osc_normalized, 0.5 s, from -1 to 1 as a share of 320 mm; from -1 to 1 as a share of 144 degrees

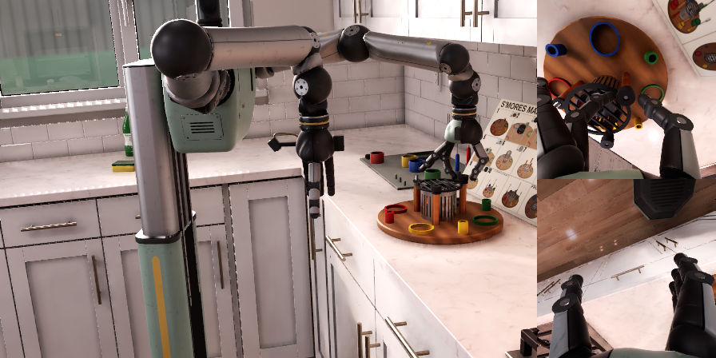R 338 -359 192, 0 0 -100, 0 100 0, 126, tips 0 -75 145, 23 74 147, 0 74 147, -23 74 147. L 680 48 129, 0 1 -100, 90 -44 0, 32, tips 0 26 145, 23 -102 129, 0 -24 147, -23 -103 129. Base. Camera 455 -1612 573, -16 95 -26, 99 15 -7

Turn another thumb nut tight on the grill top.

[0.000, 0.000, 0.000, 0.000, 0.000, 0.000, -1.00, 0.000, 0.000, 0.000, 0.000, 0.000, 0.000, 0.000, 0.000, 0.000, 0.000, 0.000, 0.000, 0.000, 0.004, 0.001, 0.000, 0.000, 0.000, 0.86, 0.000, -0.020, 0.002, 0.000, 0.000, 0.000, 0.000, 0.018, -0.001, 0.000, 0.000, 0.000, 0.000, 0.000, 0.000]
